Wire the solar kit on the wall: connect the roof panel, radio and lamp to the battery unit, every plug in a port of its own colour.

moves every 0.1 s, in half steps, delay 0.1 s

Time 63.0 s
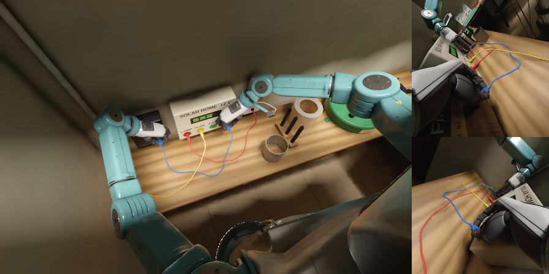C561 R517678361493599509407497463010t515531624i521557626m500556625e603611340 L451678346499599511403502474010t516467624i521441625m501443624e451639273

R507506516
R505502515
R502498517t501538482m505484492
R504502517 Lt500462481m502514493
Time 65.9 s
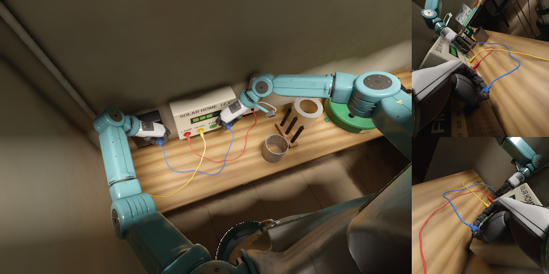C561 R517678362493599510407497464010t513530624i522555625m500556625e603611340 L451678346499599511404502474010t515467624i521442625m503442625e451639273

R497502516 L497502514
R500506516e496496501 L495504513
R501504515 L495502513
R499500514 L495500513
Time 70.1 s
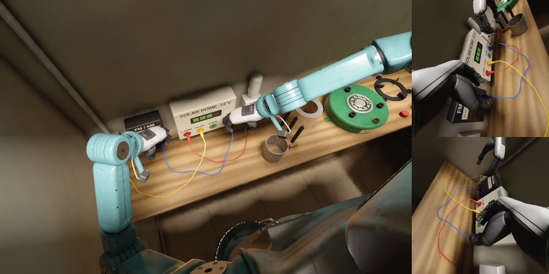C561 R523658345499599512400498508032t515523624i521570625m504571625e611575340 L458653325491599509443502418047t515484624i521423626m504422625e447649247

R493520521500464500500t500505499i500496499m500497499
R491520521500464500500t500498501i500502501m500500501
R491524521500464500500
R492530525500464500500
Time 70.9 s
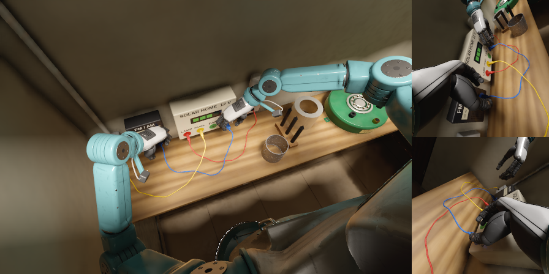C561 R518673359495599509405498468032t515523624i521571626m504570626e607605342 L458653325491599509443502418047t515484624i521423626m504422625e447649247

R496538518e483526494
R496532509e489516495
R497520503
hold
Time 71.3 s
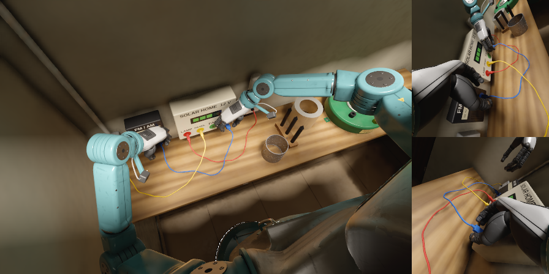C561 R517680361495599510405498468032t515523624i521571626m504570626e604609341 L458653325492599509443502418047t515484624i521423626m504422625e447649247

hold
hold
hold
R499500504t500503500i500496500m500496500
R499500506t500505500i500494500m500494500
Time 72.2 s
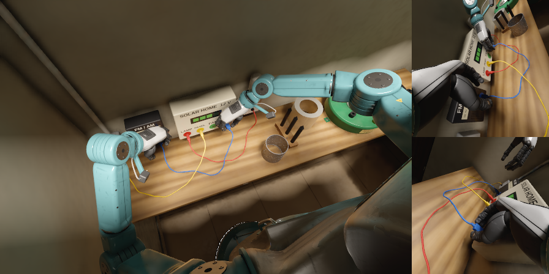C561 R517679362495599510405498468020t515528624i521563626m504564626e604609341 L458653325491599509443502418047t515484624i521423626m504422625e447649247

Rt500504500i500493499m500498499
Rt500507498i500494498m500496498
Rt502522492i499485493m501492496
Rt504535483i498476488m501487494
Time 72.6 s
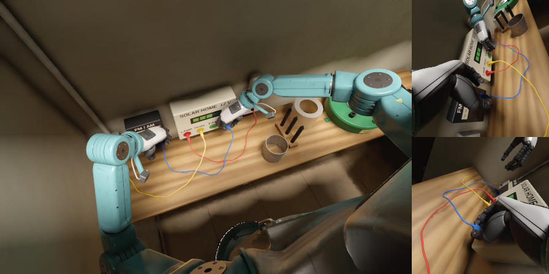C561 R517679362495599510405498468013t515531625i521558626m504560626e604609341 L458653325492599509443502418047t515484624i521423626m504422625e447649247

Rt505538480i498474486m501486493
Rt505538481i498473487m500485493
hold
Rm501485493
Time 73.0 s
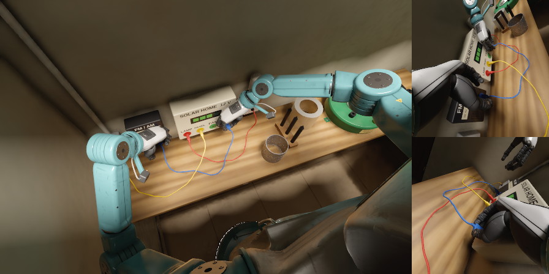C561 R517679362495599510405498468010t515533624i521558626m503559625e604610341 L458653325492599509443502418047t515484624i521423626m504422625e447649247

Ri499473486
hold
hold
hold
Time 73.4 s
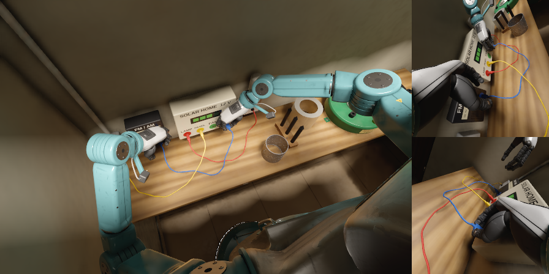C561 R517679362495599510405498468010t515533624i520558626m505559625e604610341 L458653325492599509443502418047t515484624i521423626m504422625e447649247

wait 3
R501500506500498500500
R499500512502496502500
R498500516502494502500
R498500520502496500500
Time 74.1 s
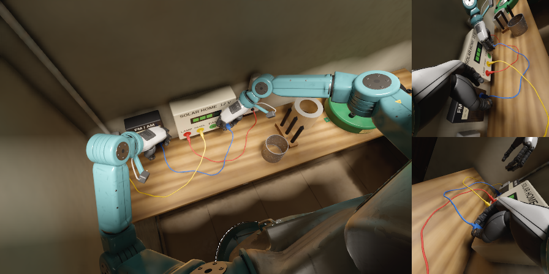C561 R517680362494599510407497465010t516533624i521558626m505559625e603611340 L458653325491599509443502418047t515484624i521423626m504422625e447649247

R500500520
hold
hold
hold
hold
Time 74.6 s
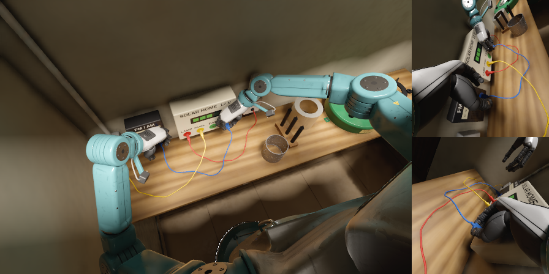C561 R517680362494599509407498463010t518533624i521559626m505559625e602611340 L458653325491599509443502418047t515484624i521423626m504422625e447649247

R498496518
R496494518
R498498518
R502502519
R502498519t500537481i498472486m500487494
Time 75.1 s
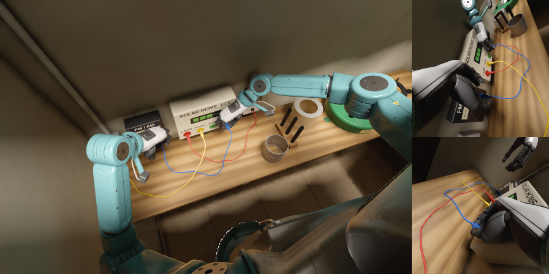C561 R517679363494599509407498463010t518533624i521559626m505559625e601611340 L458653325491599509443502418047t515484624i521423626m504422625e447649247

R500496518
hold
R499498514
R500500502
R500500490
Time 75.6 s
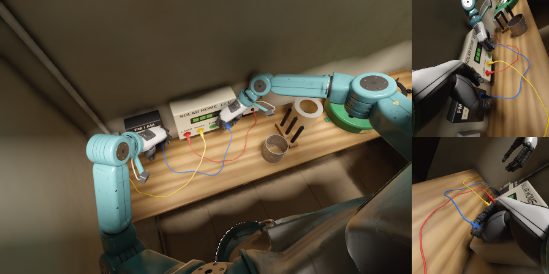C561 R517679363494599509407498464010t518533624i523559626m505559625e602611340 L458653325491599509443502418047t515484624i521423626m504422625e447649247

R500500490
hold
hold
R499500496t501529488i497479490m500490495
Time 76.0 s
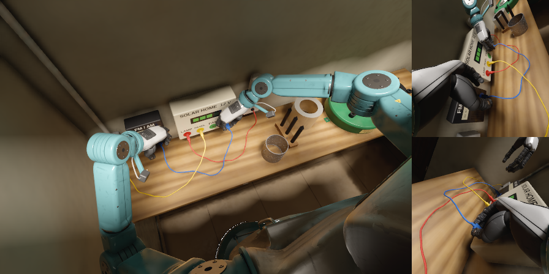C561 R517679362494599511406498465010t516533624i522558626m505559626e603610341 L458653325492599509443502418047t515484624i521423626m504422625e447649247

Rt500510497i499493498m500496499
R498500498t500500499i498501500m500501500
Rt501499500i495505501
R500488502t501498500i498504500m500501499
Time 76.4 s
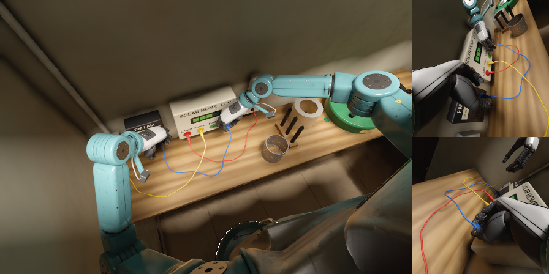C561 R517679361494599510407498464012t515532624i524558626m505560626e603611341 L458653325491599509443502418047t515484624i521423626m504422625e447649247

R502474498502502500500t501498500i499503500m500502499
R507460487500510500500t500495500i499507500m500506500e523452509
R510452476500520498500t499490500i499511499m500510500
R511454470500528498500t499487500i499515499m500514500
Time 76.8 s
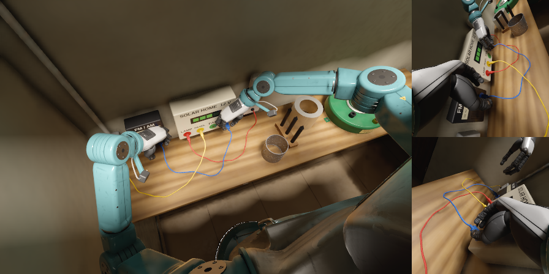C561 R518673360494599511405498469022t516528624i523565626m505565626e607602342 L458653325491599509443502418047t515484624i521423626m504422625e447649247

R512464466500534500500i499511500m500511500
R514468466500536502500
R516466467498536500500e493402486
R516466467498536500500e490414481
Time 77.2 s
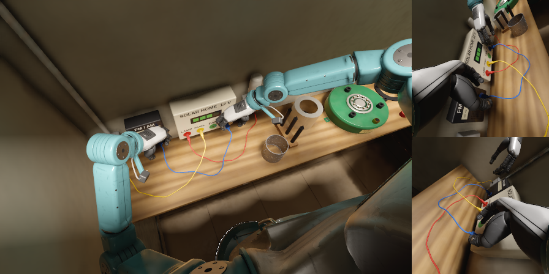C561 R520665353497599513400498492045t515517624i521578626m504577626e608582341 L458653325492599509443502418047t515484624i521423626m504422625e447649247

R514468466498538500500e503450488
R512468466498538500500e521486499
R511468470500536502500e524496501
R510472476500530502500e516494500
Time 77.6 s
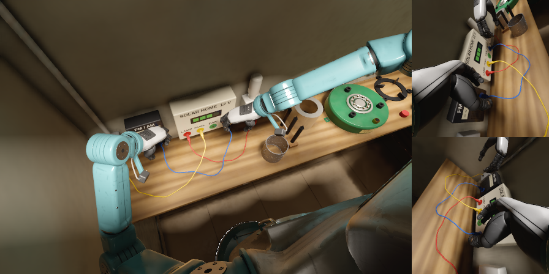C561 R524658346501599513402499519046t515516624i521578626m505577626e611576340 L458653325492599509443502418047t515484624i521423626m504422625e447649247

R506476481500524500500
R505488489500514500500
R501496496500506500500
hold
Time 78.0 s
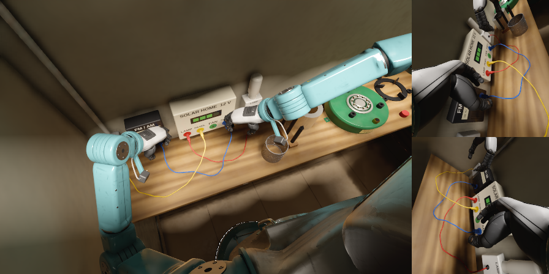C561 R525654342502599513405498533046t515516624i521578626m505577626e612575340 L458653325492599509443502418047t515484624i521423626m504422625e447649247

hold
R500500500
hold
hold
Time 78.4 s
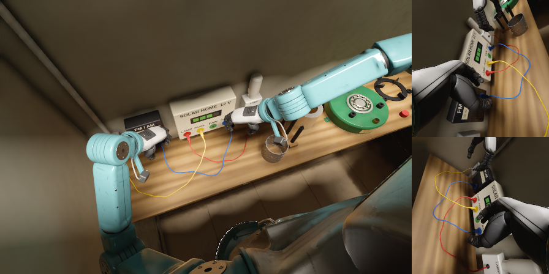C561 R525654342502599512406498533046t515516624i521578626m505577626e612575340 L458653325491599509443502418047t515484624i521423626m504422625e447649247

hold
hold
hold
hold
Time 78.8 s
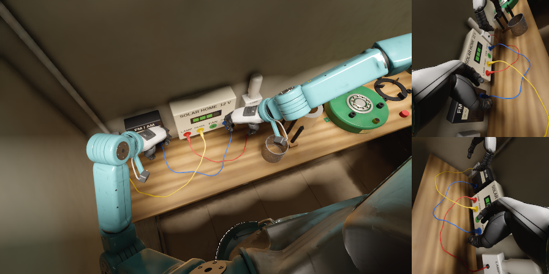C561 R525654342502599512406498533046t515516624i521578626m505577626e612575340 L458653325491599509443502418047t515484624i521423626m504422625e447649247

done
